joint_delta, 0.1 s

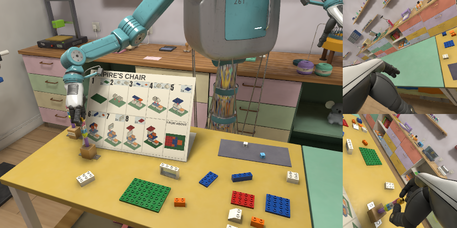R joints -13 40 50 60 63 -59 -51, 236 -701 144, -1 0 -100, 97 -25 -1, 10, tips 17 29 107, 17 65 108, 6 43 73. L joints 47 44 -54 134 32 -99 66, 400 170 349, 0 0 -100, -100 0 0, 96, tips 15 12 123, 21 -106 124, 4 -106 125. Torso joints 522. Base. Camera 1033 -637 580, -83 27 -49, 32 95 -2

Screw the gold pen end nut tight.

R580585453309615406212499t500500500i500500500m500500500 B500500500
